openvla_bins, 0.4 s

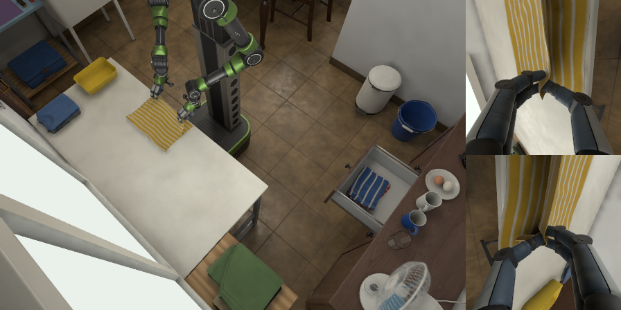R -451 -339 1848, -38 81 44, -29 35 -89, 0, tips 0 -3 141, 12 5 144, -12 6 145. L -287 -195 1776, -58 64 50, 62 -5 78, 0, tips 0 2 141, 12 -5 144, -12 -6 145. Base. Camera 1827, -3 -42 -91

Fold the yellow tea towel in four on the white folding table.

129 120 134 150 106 137 0 128 128 128 128 128 128 128 128 128 128 122 135 128 128 128 0 128 128 128 128 128 128 128 128 128 128 128 128
